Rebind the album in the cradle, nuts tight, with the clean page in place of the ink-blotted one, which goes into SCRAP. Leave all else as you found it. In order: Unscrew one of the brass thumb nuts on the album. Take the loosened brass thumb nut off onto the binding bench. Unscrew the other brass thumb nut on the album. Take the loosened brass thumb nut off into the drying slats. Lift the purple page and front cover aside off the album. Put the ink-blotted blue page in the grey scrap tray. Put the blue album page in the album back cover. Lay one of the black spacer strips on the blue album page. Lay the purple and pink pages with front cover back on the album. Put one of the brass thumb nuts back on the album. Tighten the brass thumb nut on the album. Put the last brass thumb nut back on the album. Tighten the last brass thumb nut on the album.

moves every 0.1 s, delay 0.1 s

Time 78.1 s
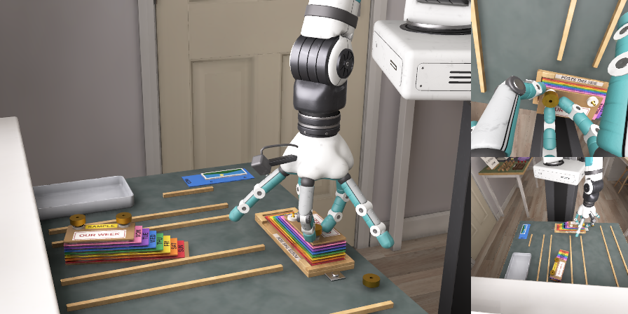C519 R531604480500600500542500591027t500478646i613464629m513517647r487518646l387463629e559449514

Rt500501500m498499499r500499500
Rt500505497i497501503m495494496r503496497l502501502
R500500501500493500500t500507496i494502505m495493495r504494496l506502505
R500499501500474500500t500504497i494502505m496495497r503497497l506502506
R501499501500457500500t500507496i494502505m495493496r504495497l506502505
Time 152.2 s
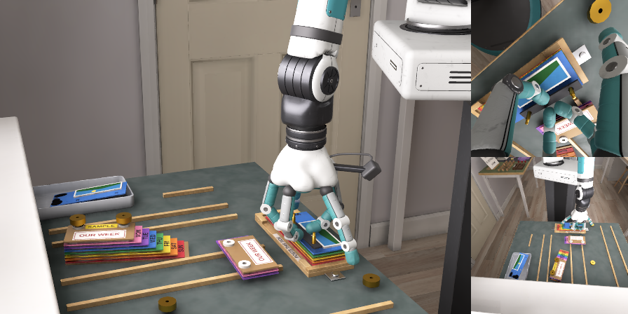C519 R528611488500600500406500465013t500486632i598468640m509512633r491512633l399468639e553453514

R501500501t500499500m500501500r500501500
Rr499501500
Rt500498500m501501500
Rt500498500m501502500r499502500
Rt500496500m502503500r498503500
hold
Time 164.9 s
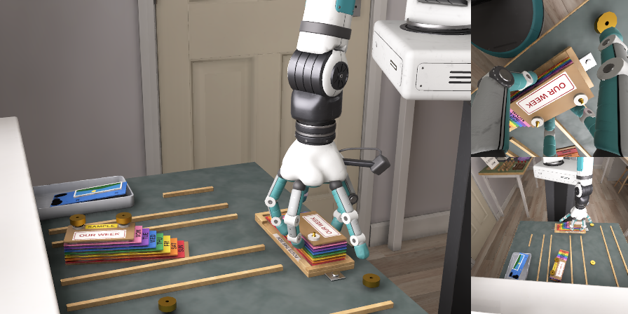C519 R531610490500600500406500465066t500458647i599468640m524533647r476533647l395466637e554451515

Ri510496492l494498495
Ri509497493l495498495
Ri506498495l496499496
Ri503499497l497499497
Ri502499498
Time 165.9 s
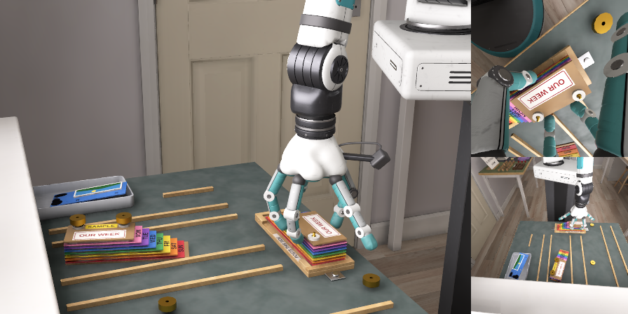C519 R531607490500600500406500465069t500457647i613463629m525534647r475535647l389464631e556449517

R508481492500479500500t500506500m497496500r504495500
R516489483500463500500t500509500m495493500r505492500
R520496477500455500500t500510500m494491500r506491500
R521499475500454500500t500511500m493491500r507491500
R521499475500454500500t500506500m497496500r504495500
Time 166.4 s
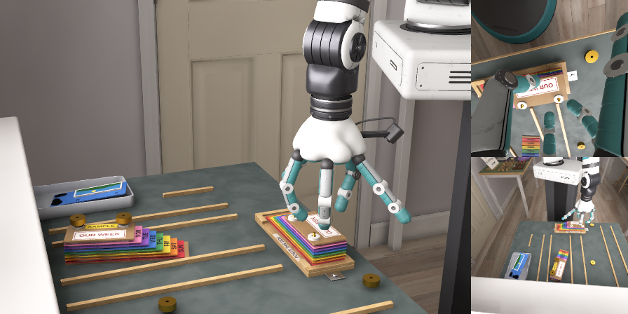C519 R537599483500600500434500425052t500466647i613463629m520528647r480528647l388464630e564444518

R521499476500454500500r501498499
R521501476500454500500t500506498m497496498r503495498l501500500
R520505477499456500500t500502500m499498500r501498500l500500499
R516514483499470499500t500503499m498498499r502498499l499500499
R510522489500485499500t500498501m500500501r500501501l498499498
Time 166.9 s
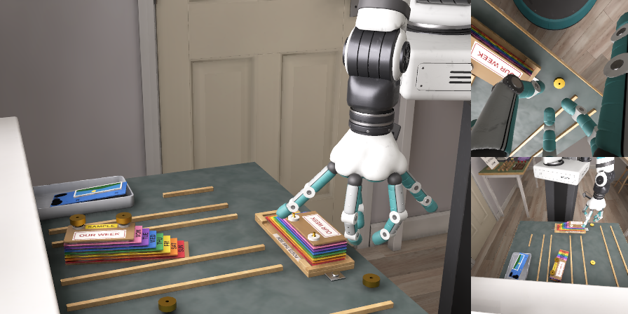C519 R548600469500600500516500401035t500476646i613463629m516521646r485520646l390464632e570447510

R505521495500494500500r500501500
R502515499l496499496
R500507502
hold
R500500501
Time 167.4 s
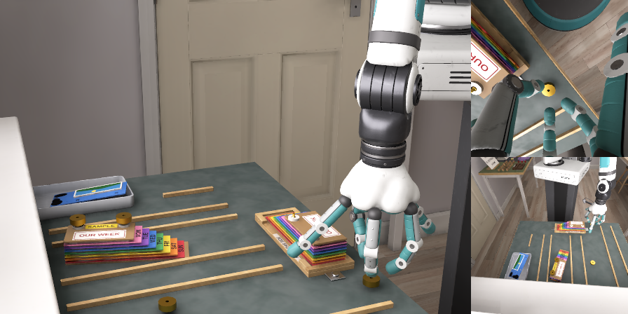C519 R551610466500600500530500405036t500474647i613463629m516522647r485521646l390464632e569453503

Rl497499497
hold
R500504501l496499496
R500509501
R500512500
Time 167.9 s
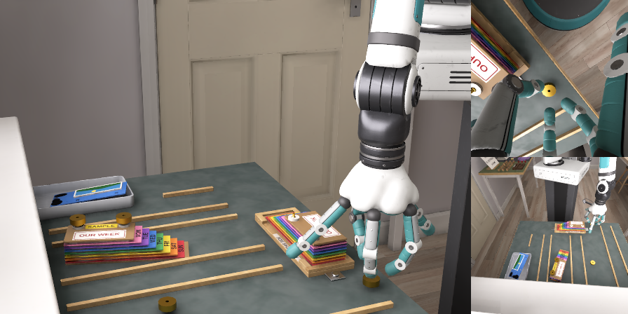C519 R551611466500600500530500405036t500474647i613463629m516522647r485521646l390464631e568454502

R500512500
R500510501
R500507501
hold
R500500501
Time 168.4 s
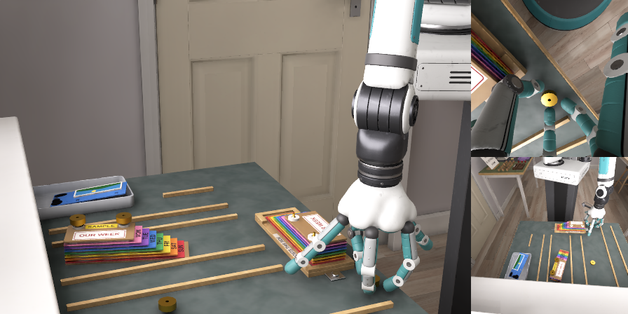C519 R551617466500600500530500404036t500474647i613463629m516522647r485521646l389464631e566458498

hold
Rt500504500m497496500r501497501l498499498
Rt500506500m497495500r502496501
Rt500506500m496495500r503496500
Rt500505499m496495499r504495499
Rt500506497m496495497r504495497
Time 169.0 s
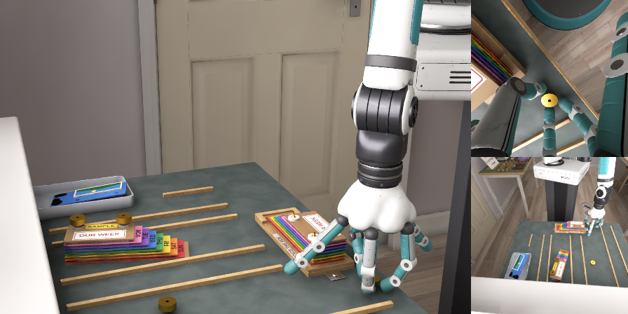C519 R551617466500600500530500404027t500479647i613463629m513518647r487518647l389464631e566459498

Rt500514492i497501502m492489493r508489493l502500501
R501498500t500514492i493502506l505502505
R501495500t500515491i494502505m492488492r508489493l507502506
R500492501t500517490i494502505m491487491r508488492l506502505
R500492501i494502505r508487492l505502504
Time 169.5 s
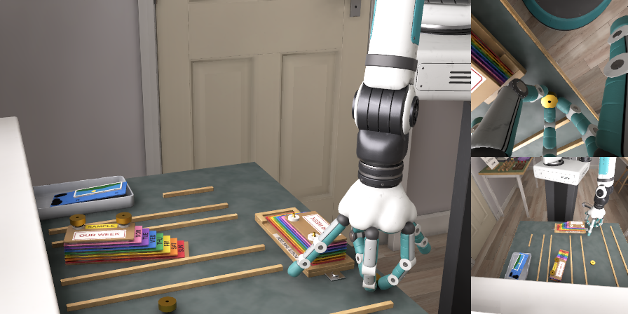C519 R551616466500600500530500404019t500483645i607465634m510515646r490515645l394466635e566458499

R500494501t500517490i494502504m491486492l504501503
Ri494502504
Ri494502504m492486491
Ri493502504
hold
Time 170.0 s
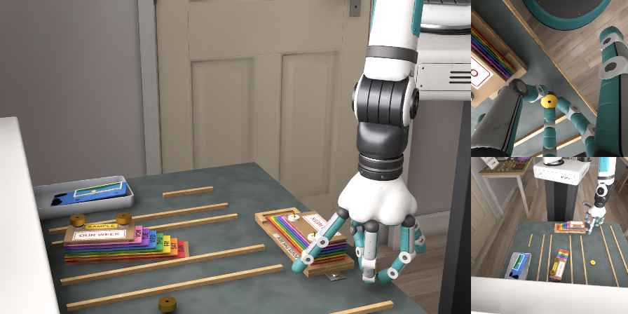C519 R551614466500600500530500404019t500483645i598468640m510515646r490515645l399467639e567456500

R501495501t500516491m493488492r508488493l501500501
R501487501i496502502
R500478501500499500500
R498470502
R495471504500491500500t500516491i498501501m493489493r507489493
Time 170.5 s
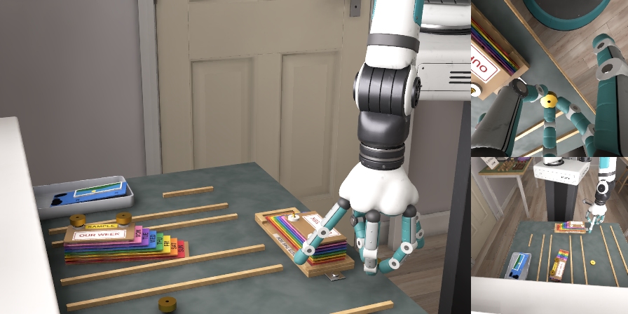C519 R551609466500600500530500405019t500483646i591470644m510514645r490515645l401467640e569453503

R492479507500476500500
R489488509500465500500
R486494510500459500500
R486497511500455500500t500515492m494490494r506489494
R486499511500454500500
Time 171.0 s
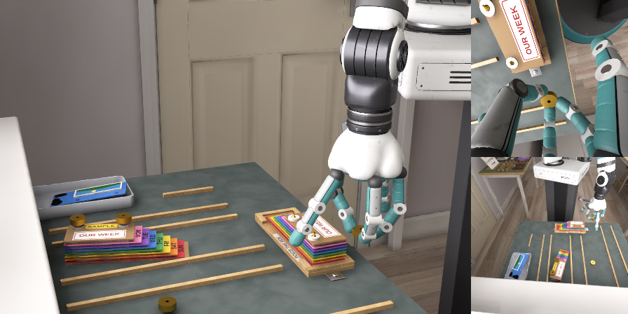C519 R546599470500600500571500430019t500483646i590471645m510514645r490515645l401467640e569446512

R486500511500454500500
R486500511500454500500t500514492r505489494
R486499511500455501500t500513492m495491494r505490494
R486499511500455501500t500513493m495491495
R486500511500455500500r505491495
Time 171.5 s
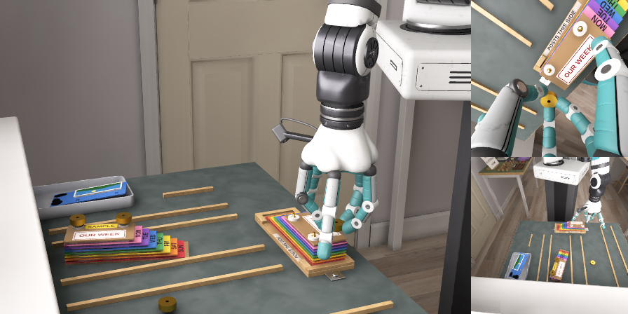C519 R538599475500600500599500510019t500482646i590471645m510514646r489514646l401467640e565446515

R488502510500465500500
R490504508500479500500
R494503505500490501500
hold
R501499501500499500500
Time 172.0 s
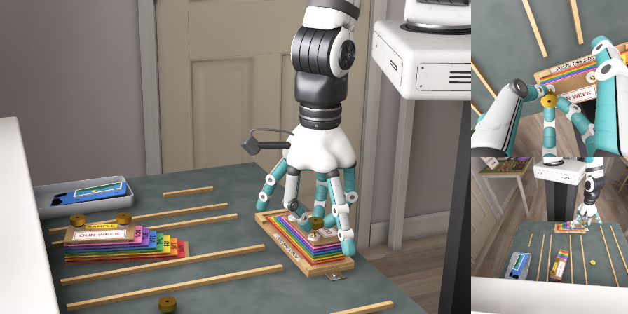C519 R531601480500600500580500560019t500482646i590471645m510514646r489514646l401467640e561447516

hold
hold
R500502501
R501505501
R501505501
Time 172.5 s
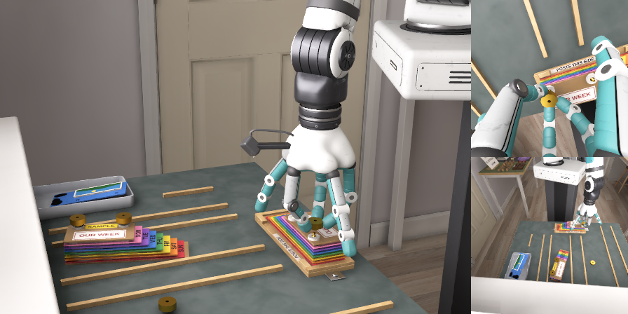C519 R531601480500600500579500561019t500482646i590471645m510514646r489514646l401467640e560447516

R500504501
R500502501
hold
hold
R501500501500522500500
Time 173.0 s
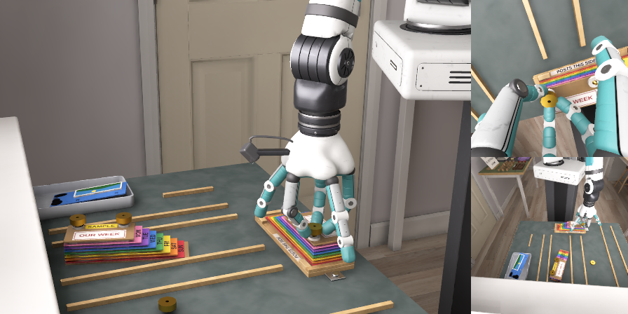C519 R531603480500600500579500561019t500482646i590471645m510514646r489514646l401467640e559449514

R501500501500543500500m496491495
R501499501500550500500
R501499501500550500500
R501500501500550500500
R501500501500551500500
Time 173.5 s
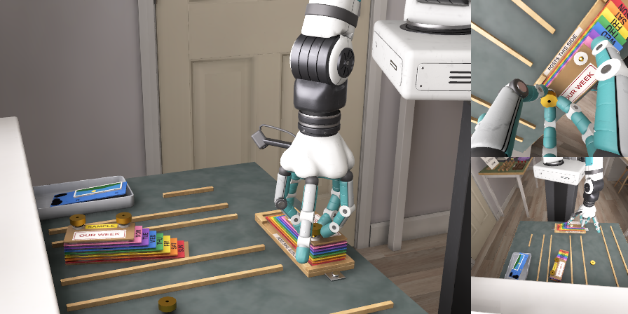C519 R531603480500600500600500495019t500482646i590471645m511513646r490515646l401467640e559449514

R501499501500551500500
R501499501500550500500
R500500501500550500500
R500500501500551500500m494493496r503489495
R501499501500551500500
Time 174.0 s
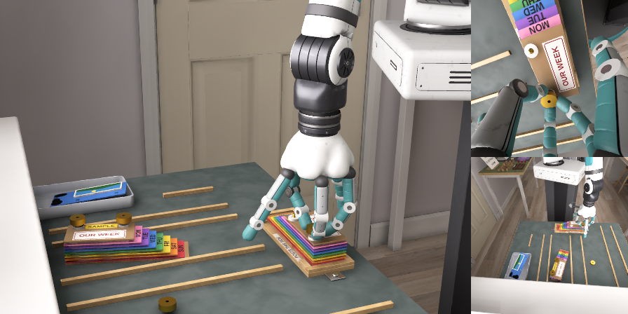C519 R531603480500600500552500415019t500483646i590471645m511513646r491515646l401467640e559449514

R501500501500550500500
R500500501500550500500
R500500501500550500500t500511494
R500500501500550500500r503490495
R501500501500551500500
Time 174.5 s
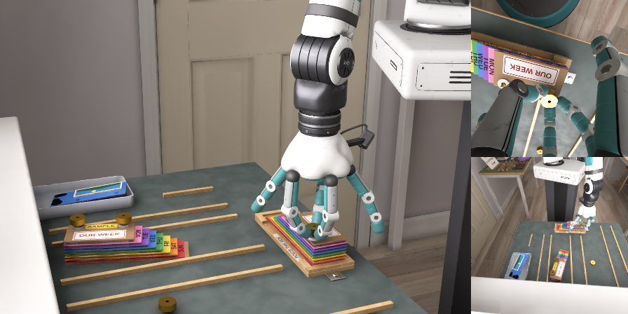C519 R531603480500600500459500409019t500483646i590471645m511514646r490515646l401467640e559449514

R501500501500551500500m495493496
R501500502500550500500
R501500502500550500500
R501500501500551500500
R501500501500551500500
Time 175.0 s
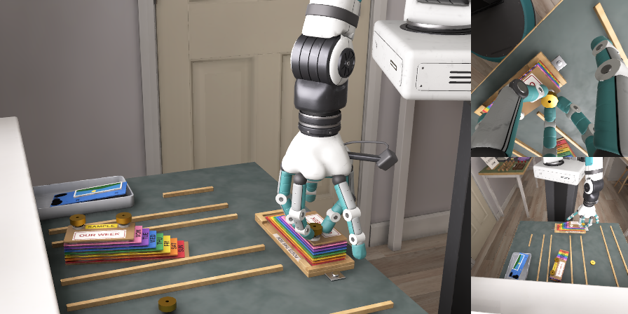C519 R531603480500600500402500482019t500483646i590471645m511514646r490515646l401467640e559449514

R501500502500550500500
R501500502500550500500
R501500501500550500500
R501500501500550500500
R501500501500551500500
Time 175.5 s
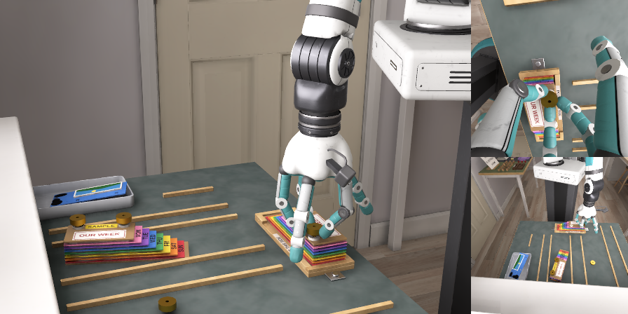C519 R531603480500600500430500571019t500483646i590471645m511514646r490515646l401467640e559449514

R501500501500551500500
R501500501500550500500
R501500501500550500500r502490495
R501500501500546500500t500508496m496495497r501493497
R501500501500528500500t500502499m499499499r500498499
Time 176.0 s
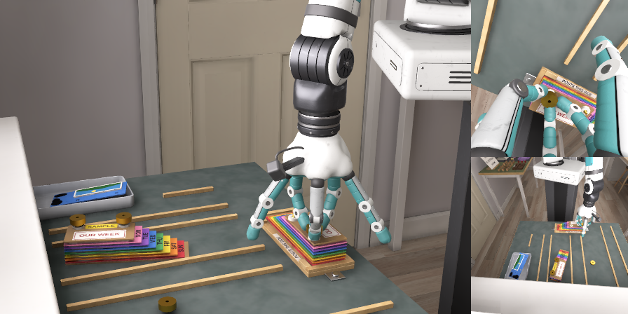C519 R531603480500600500519500598019t500483646i590471645m511514646r490515646l401467640e559449514

R501500501500511500500t500499500m500501500r500501500
Rm500501500
Rm501501500r499501500
Rt500500499m501501500
R501499501500495501500t500497500m502503500r497503500
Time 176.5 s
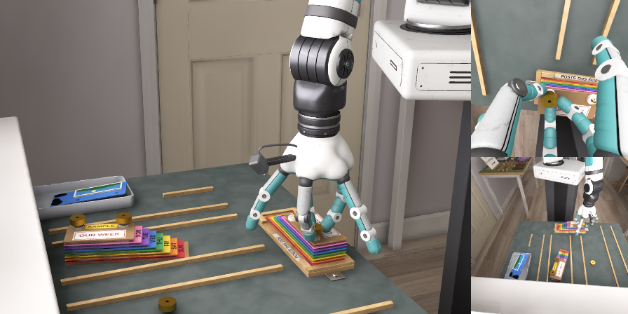C519 R531604480500600500544500590023t500480646i590471645m512516646r489516646l401467640e559449514

R501499501500476500500t500494500i509497495m503505500r496504500l495499496
R501499501500457500500t500494500i514495491l493498495
R500499501499450500500i515495490l490497492
R500499500499450500500t500499500i514495490l492497493
R500499501500450500500i510497492r499501501l494498494
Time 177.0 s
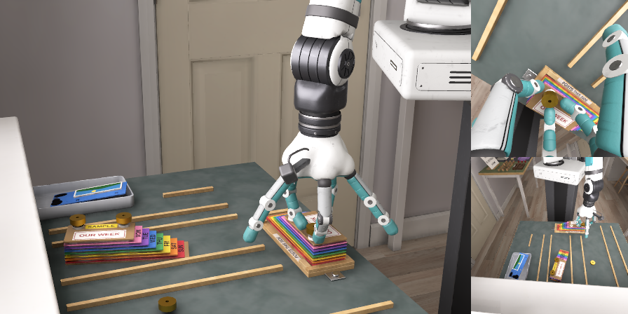C519 R531604480500600500481500598035t500474646i604466636m515520646r486520646l393465634e559449514

R500499501500449500500i506498495l496499496
R500499501500449500500i503499497
R500499501500450500500i502499498
R501499501500450500500
R501499501500449500500
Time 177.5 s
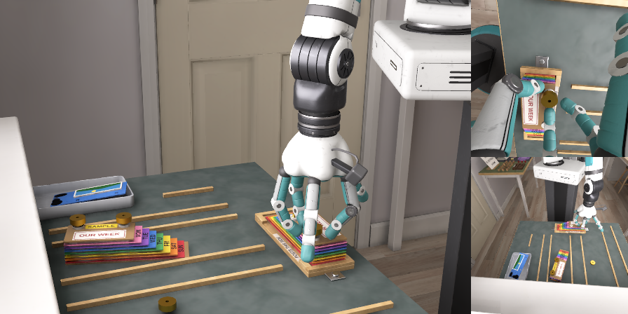C519 R531603480500600500408500540036t500474646i612464629m515521646r485521647l388464630e559449514

R500499501500449500500
R500499501500449500500
R500499500500450500500
R501499500500450500500
R501499501500449500500
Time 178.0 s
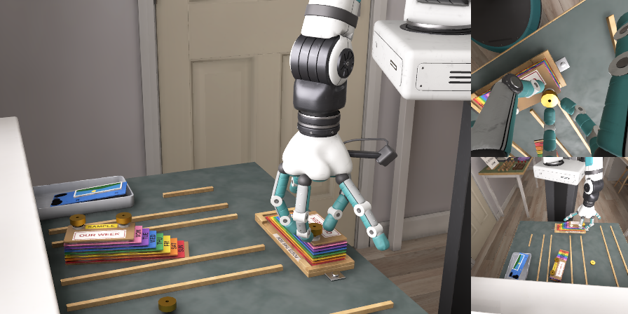C519 R531603480500600500415500447036t500474646i612463629m515521646r485521647l388464629e559449514

R500499501500449500500
R500499501500450500500
R500499501500450500500
R501499501500449500500
R501499501500449500500
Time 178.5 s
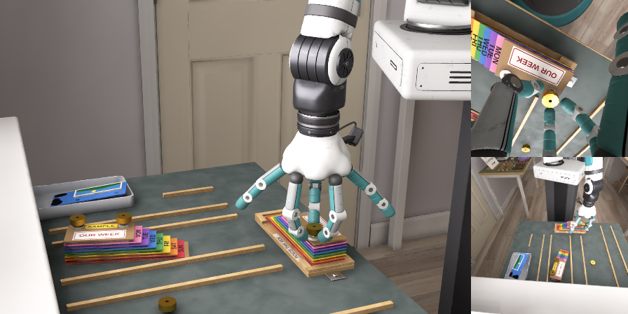C519 R531603480500600500497500400036t500474646i612463629m515521646r485521647l388464629e559449514

R501499501500450500500
R500499501500450500500
R500499501500449500500
R500499501500449500500
R500499501500450500500
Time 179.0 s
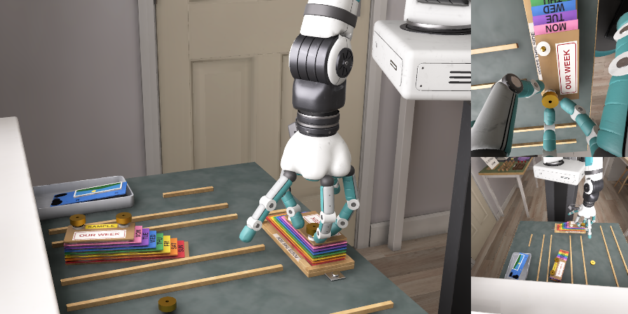C519 R531603480500600500581500442036t500474646i612463629m515521646r485521647l388464629e559449515

R501499501500450500500
R501499500500449500500
R500499500499449500500t500502501m498498501r502497500
R500499501499449500500t500504501m498497501r503495500
R500499502500456500500t500505500m497496500r503495500
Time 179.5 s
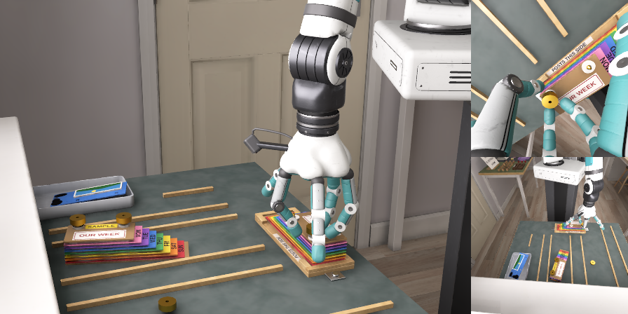C519 R531603480500600500594500534033t500475647i612463629m514520647r486520647l388464629e559449514

R501499501500476500500t500506500m496495500r504495500
R501499500500493500500t500504498m497496498r502497498
Rt500510494i497501503m494492494r506492494l503501503
Rt500514491i494502505m492489492r509488492l505502505
R500499501t500509496i494502505m495493496r505493496l506502505
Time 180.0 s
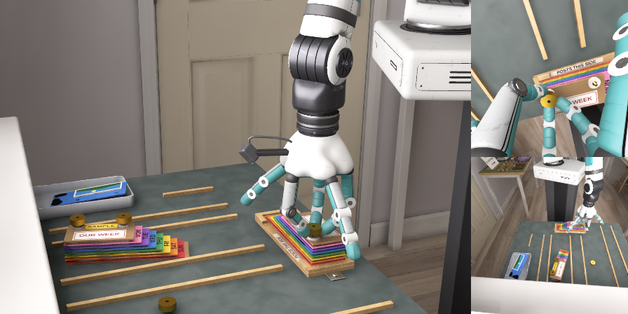C519 R531603480500600500578500562019t500483645i611464631m510514645r489514645l389464631e559449514

Rt500510495i494502505m494492495r507492495l506502505
R501499501500502500500t500513492i494502505m492490493r508490493l506502505
R501499501500519500500t500513492i494502504l506502504
R501499501500540500500t500513492i494502504r508489493l506502504
R501499501500549500500t500514492i494502504m491489492r509488492l507502504
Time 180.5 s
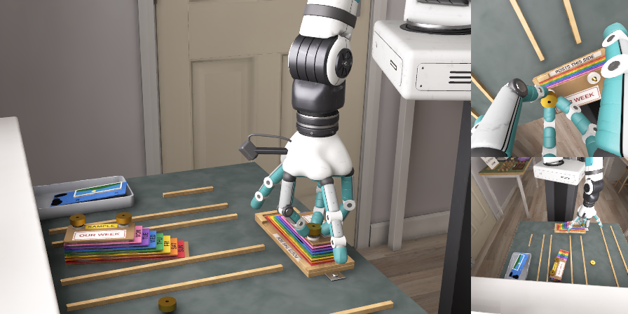C519 R531603480500600500590500544018t500483644i601467638m510514645r490514645l399467639e559449514

R500499501500550500500t500516490i493502504m490487491r510486491l507502504
R500499501500551501500t500517489i493502504m489487490r510486490l507502504
R501499501500551501500i493502504l507502504
R501498501500551500500t500517490i495502503m489487491
R501498501500551500500
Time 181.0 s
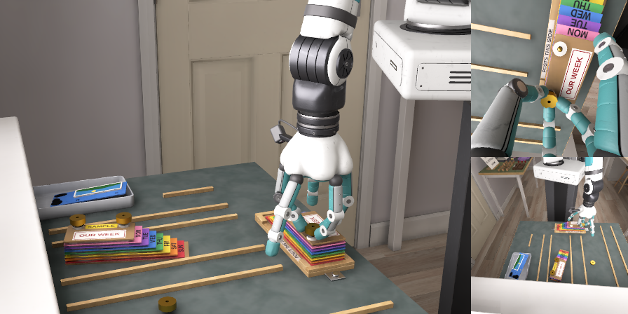C519 R531603480500600500587500451018t500483644i592470644m510513645r490514645l408470644e559449514

R500499501500550500500
R500499501500550500500
R501499501500551500500
R501499500500551500500
R500499501500550500500t500516490m490488491r510488491
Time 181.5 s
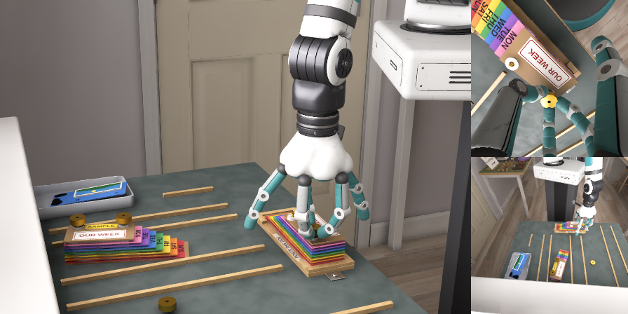C519 R531603480500600500508500400018t500483645i590471645m510513645r489514645l410471645e559449514

R500499501500550500500
R501498501500551500500
R501498501500551500500t500515491m490489492r510488492
R501499501500551500500
R500499501500551500500
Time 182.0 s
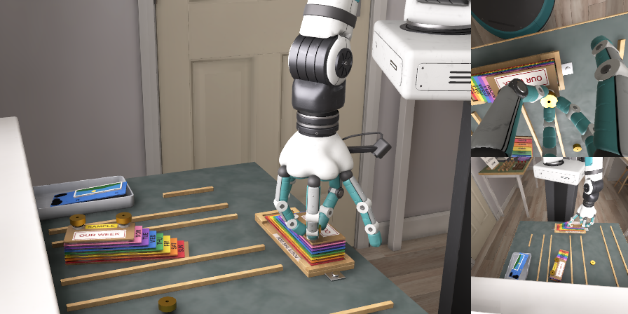C519 R531603480500600500422500437018t500483645i590471645m510513645r490514645l410471645e559449515

R500499501500550500500
R501499501500550500500
R501499501500551500500
R501499501500551500500m490490492r509489492
R501499501500551500500
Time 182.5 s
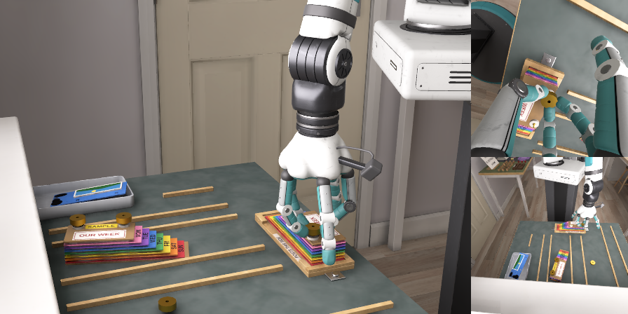C519 R531603480500600500404500529018t500483645i590471645m510513645r490514646l410471645e559449514

R501499501500550500500
R500499501500550500500
R500499501500551501500
R501499501500551501500
R501499501500551500500
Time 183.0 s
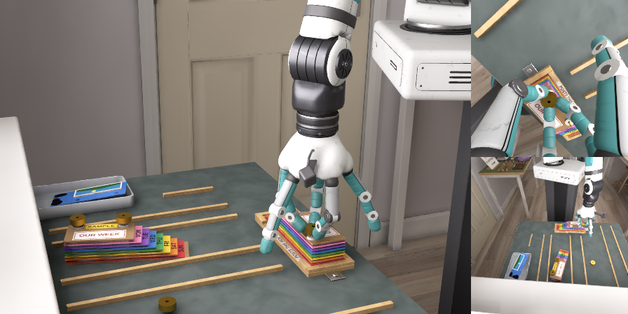C519 R531604480500600500470500595018t500483645i590471645m510514645r489514646l410471645e559449514

R501499501500551500500
R501499500500547500500t500511494m493492494r507491494
R501499500500530500500t500504498m497497498r503497498
R500499501500512500500t500499500m500501500r500501500
hold
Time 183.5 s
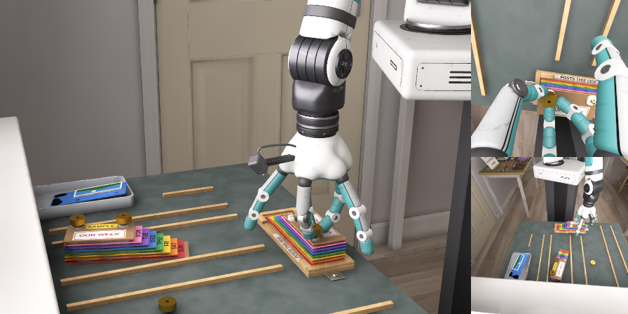C519 R531604480500600500544499590020t500483645i590471645m510514646r489515646l410471645e559449514

Rt500499500m500501500r500500499
Rm500501500r500500499
R501499501500496500500t500497500m502502500r498502500
R501499501499478500500t500494500i508498496m503505500r497505500l492498496
R501499501499459500500t500494501i513496492m503504501r497505501l487496492
R500499501500451500500i514495491m503503501l487496492
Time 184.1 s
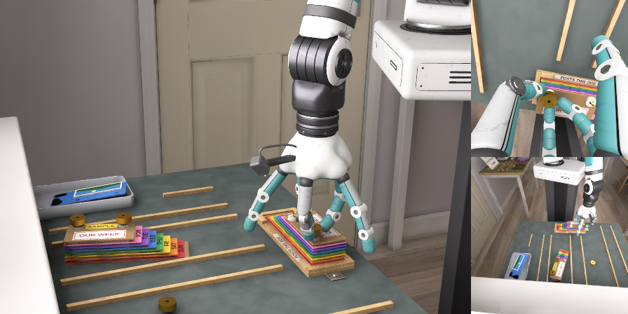C519 R531603480500600500531500595027t500478645i591470644m512517646r487517646l409470644e559449514

R500499500500449500500i512496491l488496491
R501499500500449500500i511496492m501501500l489496491
R501499501500450500500i508497493l492497493
R501499501499450500500m500501500l495498495
R500499501499449500500
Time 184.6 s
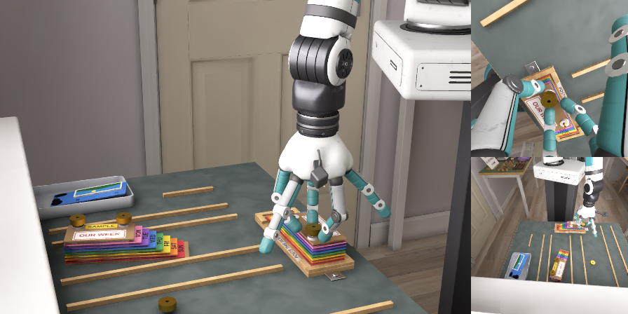C519 R531603480500600501440500580035t500474646i610464631m515520646r485521646l390464632e559449514

R500499501500449500500l498500499
R501499501500450500500
R501499501500450500500i501500500
R500499501500449500500
R500499501500449500500
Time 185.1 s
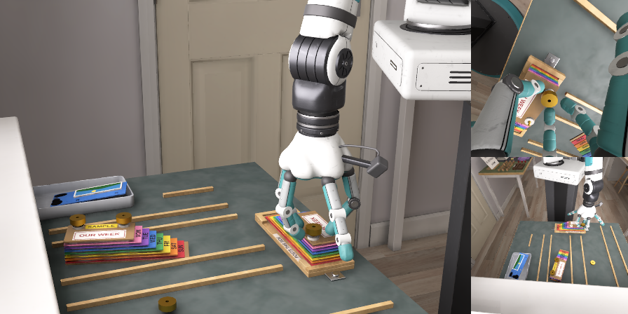C519 R531603480500600500400500496035t500474646i613463629m515521647r485521646l387464629e559449514

R501499501500450500500
R501499501500450500500
R501499500500449500500
R500499500500449500500
R500500501500449500500
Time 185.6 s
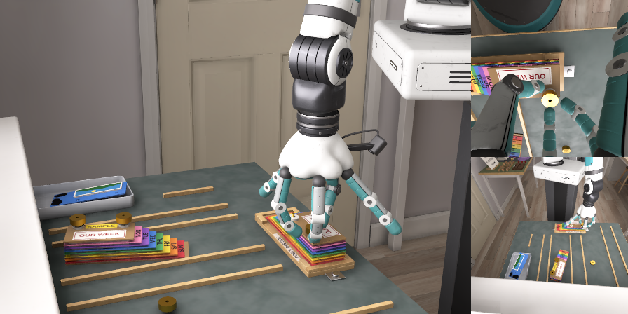C519 R531603480500600500448500415035t500474646i613463629m515521647r485521646l387464629e559449514

R501500501500450500500
R501499501500450500500
R501499501500449500500
R500499501500449500500
R500499501500450500500
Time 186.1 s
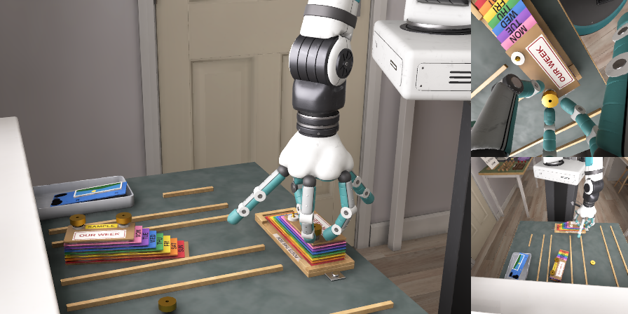C519 R531603480500600500541500409035t500474646i613463629m515521647r485521646l387464629e559449514

R501499501500450500500
R501499501500449500500
R501499501500449500500
R500499501499450500500
R500499501499450500500t500503500m498497500r502498500
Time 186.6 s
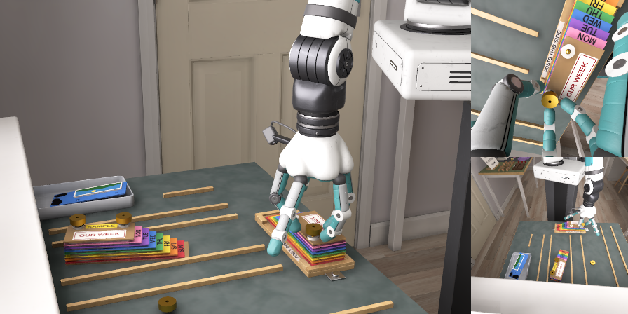C519 R531603480500600501599500483035t500474646i613463629m515521647r485521646l387464629e559449514

R501499501500449500500t500504500m497496500r503496500
R501499501500454500500t500504500m497496500
R501499500500473500500t500504500m497496500r503496500
Rm499498500r501498500
Rt500506497i498501502m496495497r503495497l501500501
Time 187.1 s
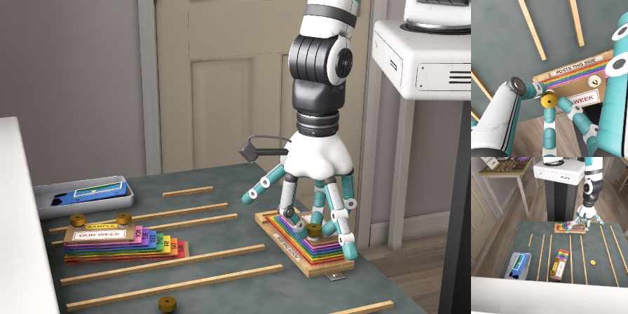C519 R531603480500600500580500560025t500479646i613463629m512517647r488517647l387464629e559449514

R500499501t500513492i496501504m492489493r508489493l504501503
Rt500513493i494502505r508489493l507502506
Rt500514493i494502505m492489493r509488493
Rt500515491i494502505m492488492r509488492l506502505
R500498501i494502505l506502505
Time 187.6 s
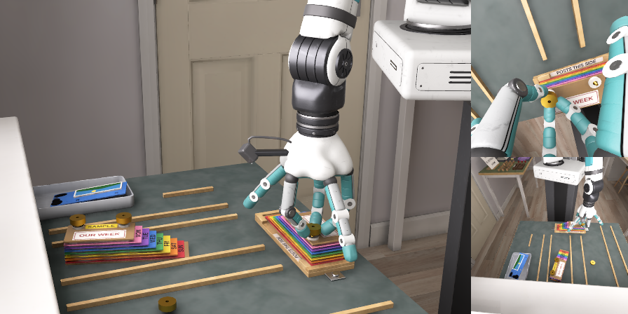C519 R531603480500600500580500561019t500483645i607465634m510514645r489515646l393465634e559449514

Rt500514491i494502505m492489492l506502505
Rt500514492i494502504m492489493l506502504
Ri498501502l503501502
hold
R501499501500513500500i498501501m491489492l503501502
